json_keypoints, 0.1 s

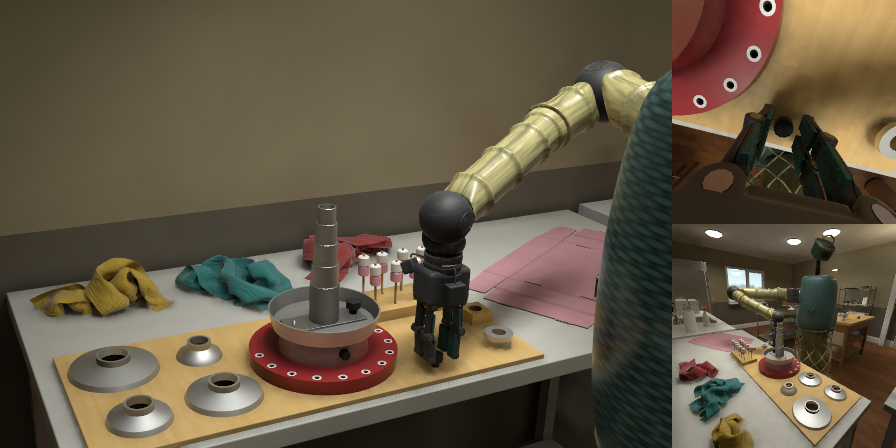R 505 -177 48, -1 0 -100, -51 -86 0, 35. Base. Camera -53 1019 715, 51 -79 -33, -84 -55 3
{"arm": {"points": [505.4, -177.5, 167.7, 518.5, -153.8, 47.7, 490.8, -200.9, 47.8]}, "base": [0.0, 0.0, 0.000]}

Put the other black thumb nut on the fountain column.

{"arm": {"points": [504.9, -177.2, 159.5, 518.0, -153.2, 39.5, 490.4, -200.3, 39.5]}}
